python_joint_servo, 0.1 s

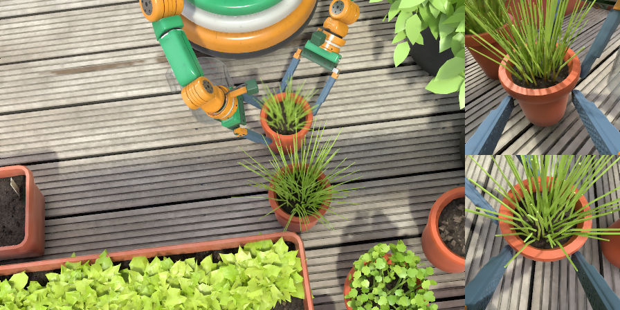R joints 47 1 -34 35 61 -69 98, 427 12 103, -1 57 -82, 100 1 0, 80. L joints -15 13 -3 96 62 -39 117, 384 98 104, 66 -54 -53, -63 -78 0, 80. Torso joints 132. Camera 1012 -49 1400, -37 -1 -93, 11 99 -6
right.servo_j([0.819, 0.010, -0.597, 0.610, 1.062, -1.210, 1.709])
right.gripper.move(0.080)
left.servo_j([-0.257, 0.227, -0.051, 1.683, 1.080, -0.686, 2.050])
left.gripper.move(0.080)
torso.move(0.132)

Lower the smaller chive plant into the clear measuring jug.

right.servo_j([0.838, -0.022, -0.596, 0.538, 1.062, -1.179, 1.680])
left.servo_j([-0.237, 0.219, -0.058, 1.659, 1.066, -0.685, 2.053])
